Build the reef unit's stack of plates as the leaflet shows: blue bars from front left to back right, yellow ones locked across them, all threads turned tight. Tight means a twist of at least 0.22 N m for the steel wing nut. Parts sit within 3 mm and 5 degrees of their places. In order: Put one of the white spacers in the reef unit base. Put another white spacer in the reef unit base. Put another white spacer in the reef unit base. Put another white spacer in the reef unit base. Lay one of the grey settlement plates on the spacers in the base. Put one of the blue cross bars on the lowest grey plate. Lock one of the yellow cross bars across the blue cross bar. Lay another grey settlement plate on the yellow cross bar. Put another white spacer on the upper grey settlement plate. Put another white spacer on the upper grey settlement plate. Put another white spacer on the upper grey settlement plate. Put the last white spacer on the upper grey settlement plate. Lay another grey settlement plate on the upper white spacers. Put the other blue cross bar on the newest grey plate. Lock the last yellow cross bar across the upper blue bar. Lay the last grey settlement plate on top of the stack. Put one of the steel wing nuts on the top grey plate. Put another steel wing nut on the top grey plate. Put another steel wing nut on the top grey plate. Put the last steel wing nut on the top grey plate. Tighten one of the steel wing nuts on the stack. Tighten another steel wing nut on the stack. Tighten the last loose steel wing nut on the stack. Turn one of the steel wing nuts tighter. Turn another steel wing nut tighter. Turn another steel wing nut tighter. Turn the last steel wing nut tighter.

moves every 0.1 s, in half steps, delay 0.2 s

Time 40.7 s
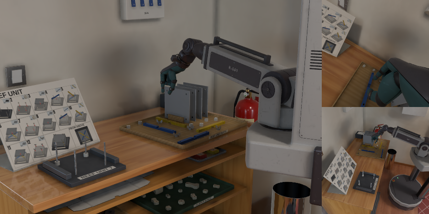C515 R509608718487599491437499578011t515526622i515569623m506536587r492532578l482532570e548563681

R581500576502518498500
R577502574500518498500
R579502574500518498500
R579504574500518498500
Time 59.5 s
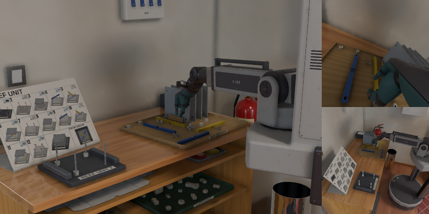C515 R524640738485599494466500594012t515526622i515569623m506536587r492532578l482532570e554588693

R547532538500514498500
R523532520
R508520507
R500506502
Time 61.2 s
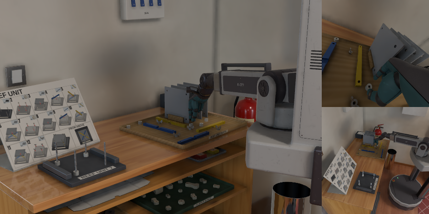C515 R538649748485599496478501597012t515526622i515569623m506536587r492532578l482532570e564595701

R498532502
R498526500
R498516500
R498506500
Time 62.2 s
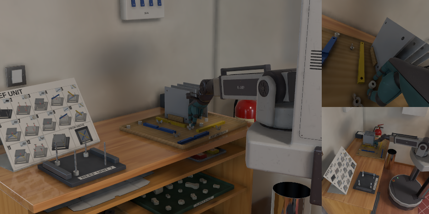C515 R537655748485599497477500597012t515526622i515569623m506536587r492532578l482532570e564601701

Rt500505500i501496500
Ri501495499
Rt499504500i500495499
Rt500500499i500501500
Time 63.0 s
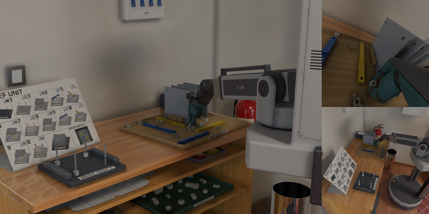C515 R537655748485599497477500597001t515534622i516564622m506536586r492532578l482532570e563601701

Rm500498496r500499496l502500496
R498502500m500498496r500499496l501499496
Rm500499496r500499496l501499496
Rm500499496r500499496l501499496
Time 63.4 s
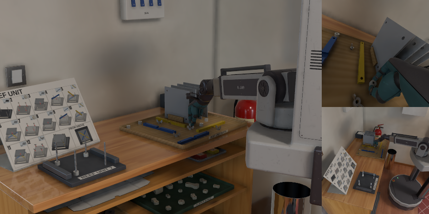C515 R537655748485599497477500597000t516535621i516562622m506534581r492530574l483531565e563601701

Rm501499496r500499496
Rm501499496r500499496l500500498
Rm500499496r500499496
R498498500
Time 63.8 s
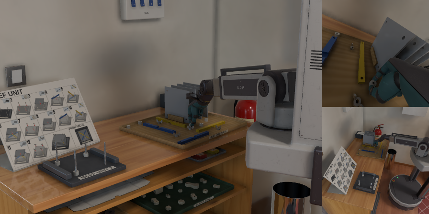C515 R537656748485599497477500597000t516535621i516562622m507532577r492529569l484530560e563601701

R498480500m500500497r500500496l500501499
R494456498
R483432491500496500500
R467418480500492500500m500501498r499501498l501500500
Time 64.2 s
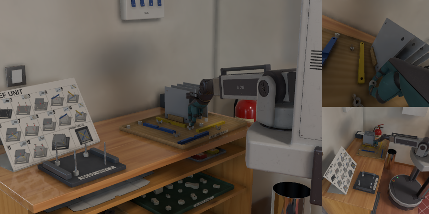C515 R537654748485599497477500597000t516535621i516562622m507532573r492528566l483530558e563599701

R448426466500488500500
R429442453500484500500
R418462446500482500500
R412476441500480500500
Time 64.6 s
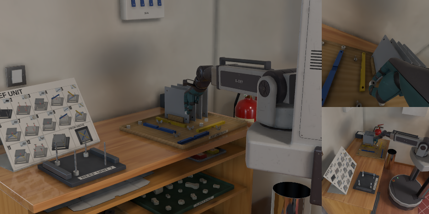C515 R531638744486599496472500596000t516535621i516562622m507532570r492529565l483531557e559586697

R412484439500480500500
R412484439500480502500
R414484437498480502500
R415486433498478502500
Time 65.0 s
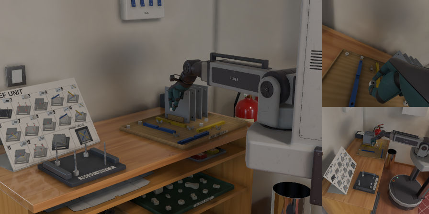C515 R512631731487599495458499591000t516535621i516562622m507533570r492529565l483531557e547581689

R419488432500478502500
R421488428500478502500
R425488424498478502500
R430490421498478502500
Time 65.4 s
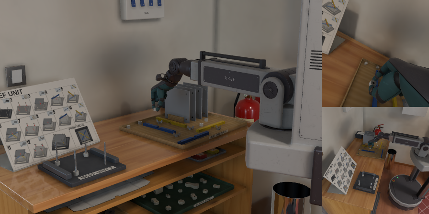C515 R496628718488599493446499584000t516535621i516562622m507533570r492529565l483531557e535578680

R434492417500480502500
R438494413500480500500
R444494412500478500500
R449496408498478502500
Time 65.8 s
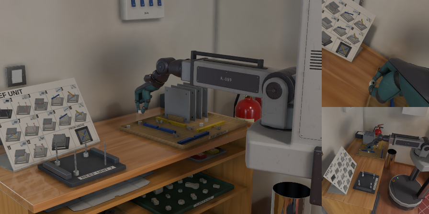C515 R478625698488599491432499573000t516535621i516562622m507533570r492529565l483531557e525577669

R453498404498478502500
R457500405498478502500
R461502403498480502500
R465502401498480500500
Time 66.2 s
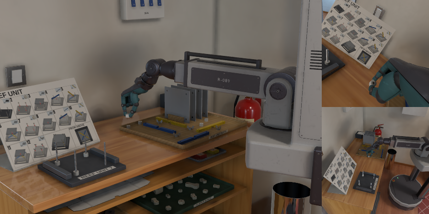C515 R468624680490599490422499563000t516535621i516562622m507533570r492529565l483531557e517576656

R469502399500480500500
R472502398500480502500
R472504398498480502500
R471504402498480500500
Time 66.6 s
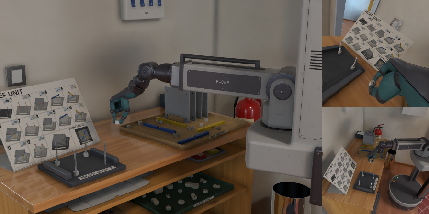C515 R459624655492599489413498549000t516535621i516562622m507533570r492529565l483531557e513576641

R471506406498480500500
R474510414498482502500
R484520443498488502500
R492528473498494500500
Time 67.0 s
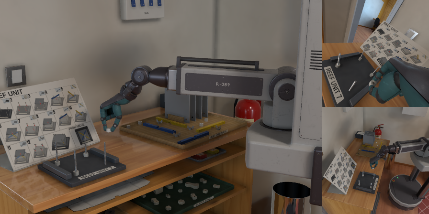C515 R453625633493599488406498535000t516535621i516562622m507533570r492529565l483531557e508577627

R497520492
hold
hold
hold
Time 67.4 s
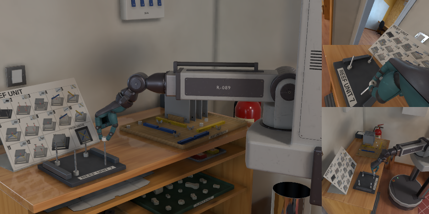C515 R451629624494599487404498529000t516535621i516562622m507533570r492529565l483531557e506580622

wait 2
R500500506
hold
Rt502509497i501490498r500500498
R500500502
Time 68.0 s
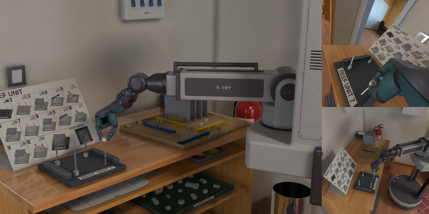C515 R451630624494599486404498529000t516535621i516562622m507533570r492529565l483531557e506580622

hold
Rt501511497i502488497
R500502502502500502500
R500504502
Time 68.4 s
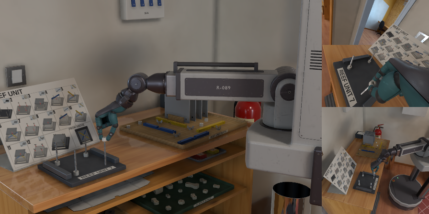C515 R451630624494599486404498529000t517535621i516562622m507533570r492529564l483531556e506580622

R502508502
R500510502t500512495i501489497
R500510502
R500512502
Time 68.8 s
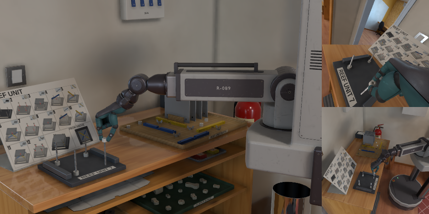C515 R451631624493599487404497529000t517535622i517561622m507533570r492529564l483531556e507581622

R500522502
R500534502
R500544504
R500552504
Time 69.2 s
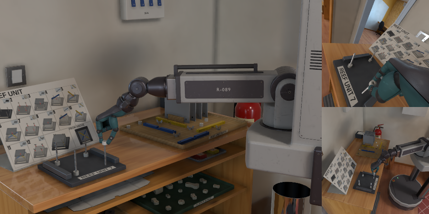C515 R451634624493599487404497529000t516535621i516562622m507533570r492529564l483531556e507584622

R500556502
R500556502
R500544502
R500532502
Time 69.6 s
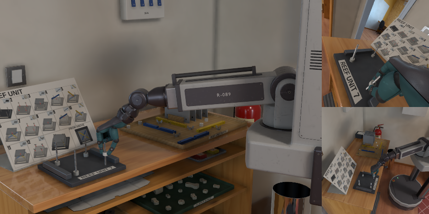C515 R451645624493599487404497529000t516535621i516562622m507533570r492529564l483531556e507593622

R500516502t500511497i502488497
R500506502
hold
hold
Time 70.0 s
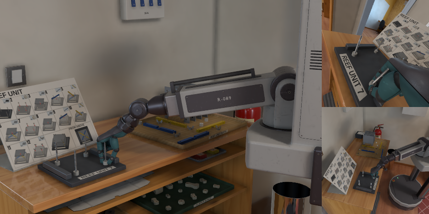C515 R451653624493599487404497529000t516535622i516562622m507533570r492529564l483531556e506599622

Rt500509497i501491498r500500499l500500501
R500502502t500503499i500497499l500500501
R498500502t500499500i500501500r499500500l501500500
Rr499500500l501500500
R500498502t500499500r500500499
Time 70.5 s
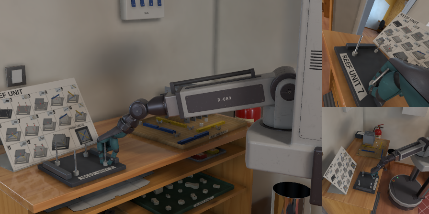C515 R451653624493599487404497529000t516535622i516563622m507533570r492529564l483530557e507599622

R500494504t500499500i500501500r500500499
R500482504t500497500i500503500
R500466502t500496499i500504500
R500444502t500496500m500500503r500500503l500500502
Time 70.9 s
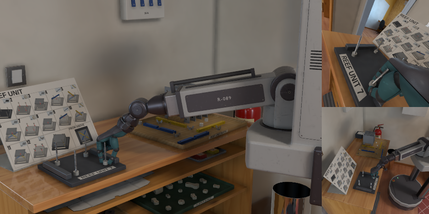C515 R451652624493599487404497529001t516533622i516564622m507533570r492529564l483530556e506598622

R500428502t500495500i500503501m500500507l500501508
R500424502i499502500m499502511r499501509l500500507
R500430502m499502507r499501506l500501509
R500446502t499499500i499499500m500501504
